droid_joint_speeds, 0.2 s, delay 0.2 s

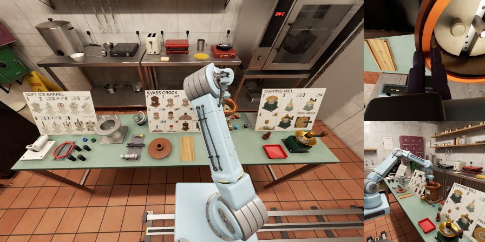R joints -27 49 -54 89 22 80 -75, 617 -26 196, -2 7 -100, 26 -96 -7, 7. Torso joints 537. Base. Head 0 49. Camera 18 185 722, 66 0 -75, 0 -100 0

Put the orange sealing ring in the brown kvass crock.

[0.00, 0.00, 0.00, 0.00, 0.00, 0.00, 0.00, 0.69, 0.000, 0.000, 0.000, 0.00, 0.00, 0.00]
